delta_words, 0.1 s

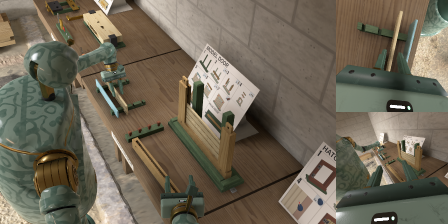R 33 903 756, -5 16 99, 100 1 5, 54. L -245 1258 1609, 19 91 -36, -88 0 -47, 30. Base. Camera 1323, 0 65 76, 100 0 0

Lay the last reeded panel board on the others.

R right 0 L down 14 tipaway 0 B500500500
